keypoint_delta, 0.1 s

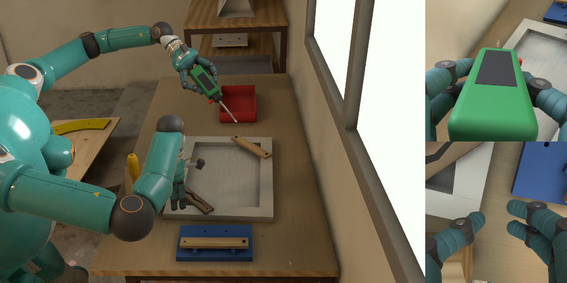R -138 780 962, -2 100 1, 20 1 -98, 20, tips 0 -19 146, 12 18 147, -12 18 147. L -46 575 1275, 60 57 -56, -80 38 -47, 35, tips 0 27 144, 12 -26 146, -12 -26 146. Base. Camera 870, -3 52 85, 100 5 0

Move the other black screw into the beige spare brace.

R492496559499500506501501497t500500500i500500500m500500500 L499499500513494508489505494t500465484i500528489m500528490
